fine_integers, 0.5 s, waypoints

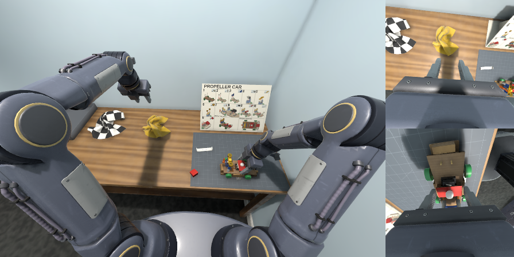R 405 -229 62, 1 29 -96, -100 2 0, 68. L 569 254 331, 41 0 -91, 0 -100 0, 43. Base. Camera 51 4 728, 66 3 -75, 5 -100 0
40524,-22941,6192,-20339,20841,3074,6781,56858,25363,33104,30720,22,6530,4343,0,0,0

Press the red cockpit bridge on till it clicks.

40514,-22741,7592,-20457,20723,3077,6781,56856,25415,33094,30721,21,6529,4343,-10,-32,0
